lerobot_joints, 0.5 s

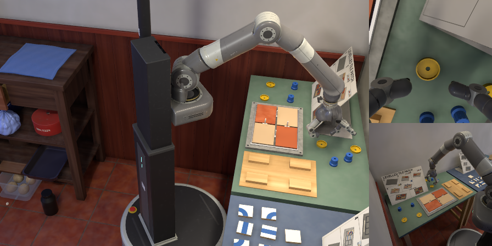R joints 30 48 2 87 -12 48 -26, 625 -300 62, 7 -1 -100, 96 -26 7, 50, tips 0 -38 159, 30 124 158, 0 35 161, -30 125 157. Torso joints 823. Base. Camera -595 -1475 1390, 31 71 -63, 92 -40 1
{"j1.pos": 29.6, "j2.pos": 48.0, "j3.pos": 1.5, "j4.pos": 87.0, "j5.pos": -12.3, "j6.pos": 47.9, "j7.pos": -26.2, "grip.pos": 33, "thumb_x.pos": 0.0, "thumb_y.pos": -37.8, "thumb_z.pos": 159.2, "index_x.pos": 30.3, "index_y.pos": 123.8, "index_z.pos": 157.8, "middle_x.pos": 0.0, "middle_y.pos": 35.4, "middle_z.pos": 161.3, "ring_x.pos": -30.3, "ring_y.pos": 124.9, "ring_z.pos": 156.6, "t1.pos": 823.4, "forward.pos": 0.0, "left.pos": 0.0, "turn_left.pos": 0.0}

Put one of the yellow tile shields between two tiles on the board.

{"j1.pos": 29.8, "j2.pos": 49.5, "j3.pos": 1.7, "j4.pos": 87.4, "j5.pos": -11.5, "j6.pos": 45.1, "j7.pos": -25.6, "grip.pos": 33, "thumb_x.pos": 0.0, "thumb_y.pos": -37.9, "thumb_z.pos": 159.0, "index_x.pos": 30.3, "index_y.pos": 125.3, "index_z.pos": 157.1, "middle_x.pos": 0.0, "middle_y.pos": 34.9, "middle_z.pos": 161.2, "ring_x.pos": -30.3, "ring_y.pos": 124.5, "ring_z.pos": 157.2, "t1.pos": 823.4, "forward.pos": 0.2, "left.pos": 0.0, "turn_left.pos": 0.0}
